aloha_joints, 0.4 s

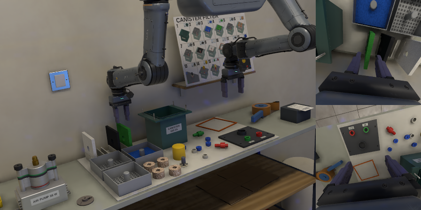R joints -41 5 -5 128 2 -86 5, 195 -230 238, 0 0 -100, 0 100 0, 94. L joints 2 3 6 83 -33 -85 27, 430 267 170, 0 0 -100, -1 100 0, 42. Torso joints 734. Base. Camera -977 865 651, 84 -48 -27, -52 -85 -9
[0.033, 0.058, 0.102, 1.453, -0.570, -1.476, 0.472, 0.45, -0.724, 0.082, -0.092, 2.229, 0.028, -1.503, 0.095, 1.00, 0.734, 0.000, 0.000, 0.000]

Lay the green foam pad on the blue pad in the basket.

[0.047, 0.102, 0.038, 1.351, -0.523, -1.376, 0.481, 0.45, -0.724, 0.082, -0.092, 2.229, 0.028, -1.503, 0.095, 1.00, 0.734, 0.000, 0.000, 0.000]
